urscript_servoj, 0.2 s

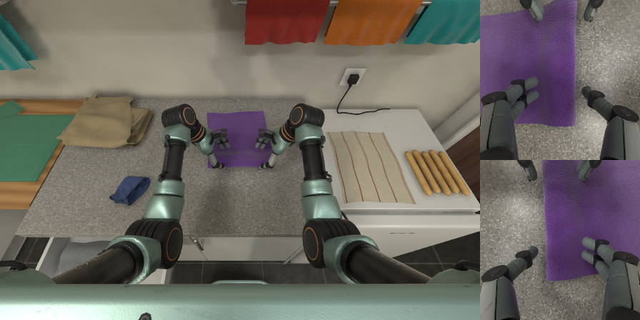R joints 25 -8 80 19 -98 5, 566 -76 197, 9 45 -89, 99 1 10, 68, tips 0 -43 146, 12 42 146, -12 42 146. L joints 25 -10 80 17 -97 5, 566 58 197, 9 -46 -88, -99 0 -11, 68, tips 0 43 145, 12 -42 147, -12 -42 146. Torso joints 840. Base. Head 0 56. Camera 125 0 829, 55 0 -83, 0 -100 0
servoj([0.4287, -0.1405, 1.4043, 0.3345, -1.7038, 0.0827]) # right
rq_move(118) # right
set_thumb([0.000, -0.043, 0.146]) # right
set_index([0.012, 0.042, 0.146]) # right
set_middle([-0.012, 0.042, 0.146]) # right
servoj([0.4289, -0.1793, 1.3931, 0.3053, -1.6866, 0.0927]) # left
rq_move(118) # left
set_thumb([0.000, 0.043, 0.145]) # left
set_index([0.012, -0.042, 0.147]) # left
set_middle([-0.012, -0.042, 0.146]) # left
set_torso([0.840])
set_base([0.000, 0.000, 0.0000])
set_head([-0.0003, 0.9798])

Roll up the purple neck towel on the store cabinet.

servoj([0.4146, -0.1415, 1.3933, 0.3265, -1.6815, 0.0721]) # right
rq_move(117) # right
servoj([0.4198, -0.1824, 1.3762, 0.2938, -1.6644, 0.0914]) # left
set_thumb([0.000, 0.044, 0.145]) # left
set_middle([-0.012, -0.043, 0.146]) # left
